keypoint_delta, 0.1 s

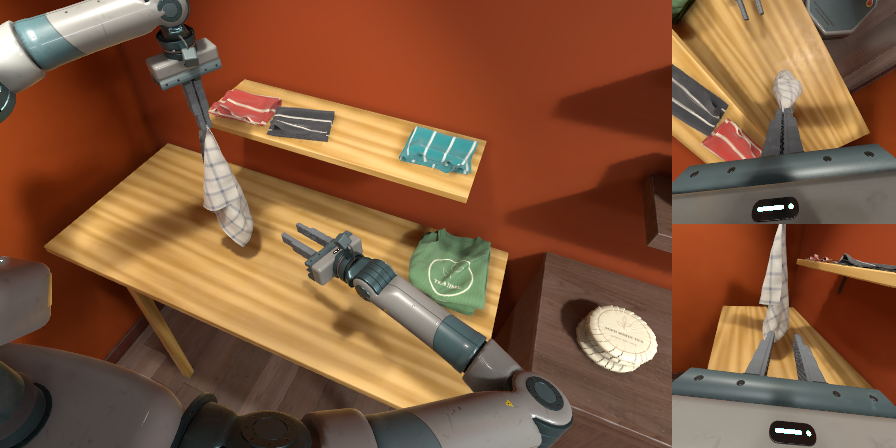R -89 746 648, -69 24 68, 70 0 71, 34. L -286 529 785, 3 100 7, -78 7 -63, 2. Base. Camera 983, 1 74 67, 100 -2 0

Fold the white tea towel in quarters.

R491500499499497498498497498 L506500502500499505497500494 B500500500
